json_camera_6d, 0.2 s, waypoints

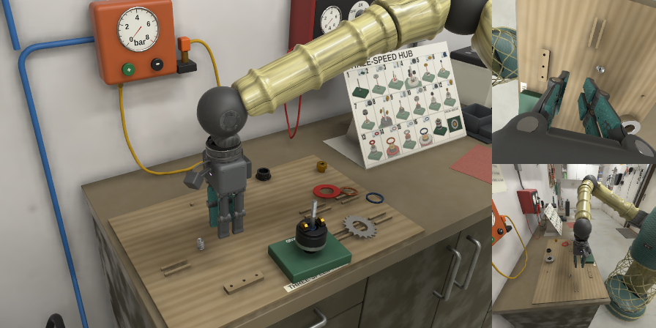R -39 112 895, 1 87 50, -45 -44 77, 28. Camera 654, 1 -86 -51
{"arm": {"position": [-0.039, 0.112, 0.895], "rotation": [-0.891, 0.230, -0.391, -0.454, -0.441, 0.774], "gripper": 0.028}}

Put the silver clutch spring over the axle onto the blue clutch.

{"arm": {"position": [-0.080, 0.120, 0.916], "rotation": [-0.891, 0.223, -0.395, -0.454, -0.448, 0.770], "gripper": 0.028}}
